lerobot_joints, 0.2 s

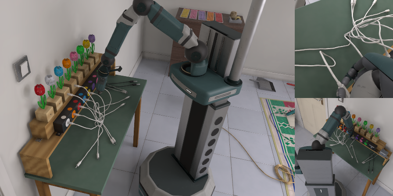R joints 40 49 108 5 -100, 438 -358 162, -11 -68 -73, 55 57 -61, 1, tips 19 34 106, 19 55 109, 7 45 63. Torso joints 730. Base. Camera 877 855 1040, -44 -68 -59, -86 50 7
{"j1.pos": 39.5, "j2.pos": 48.8, "j3.pos": 107.8, "j4.pos": 5.2, "j5.pos": -99.8, "grip.pos": 1, "thumb_x.pos": 18.6, "thumb_y.pos": 33.9, "thumb_z.pos": 106.5, "index_x.pos": 18.8, "index_y.pos": 54.9, "index_z.pos": 108.5, "middle_x.pos": 6.6, "middle_y.pos": 45.4, "middle_z.pos": 62.9, "t1.pos": 730.2, "forward.pos": 0.0, "left.pos": 0.0, "turn_left.pos": 0.0}

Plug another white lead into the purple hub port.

{"j1.pos": 39.5, "j2.pos": 49.1, "j3.pos": 107.5, "j4.pos": 5.3, "j5.pos": -99.7, "grip.pos": 0, "thumb_x.pos": 18.7, "thumb_y.pos": 36.1, "thumb_z.pos": 104.4, "index_x.pos": 19.8, "index_y.pos": 49.6, "index_z.pos": 105.5, "middle_x.pos": 6.6, "middle_y.pos": 45.4, "middle_z.pos": 62.8, "t1.pos": 730.2, "forward.pos": 0.0, "left.pos": 0.0, "turn_left.pos": 0.0}
